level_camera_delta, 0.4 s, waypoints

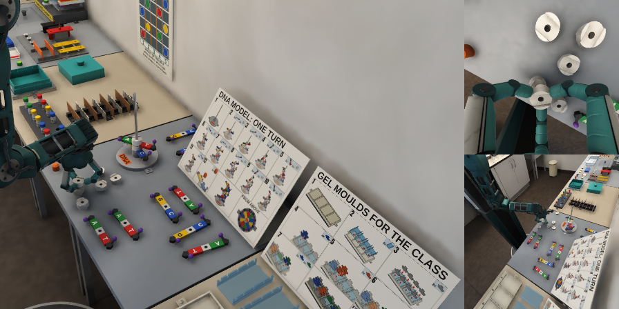R -380 981 1071, 0 100 1, 67 1 -74, 28, tips 0 -24 135, 19 11 135, -18 11 135. Base. Camera 1016, 5 61 79, 100 -8 0

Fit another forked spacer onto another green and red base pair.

R571503399499508500486t500502499i495496497m505497497 B500500500
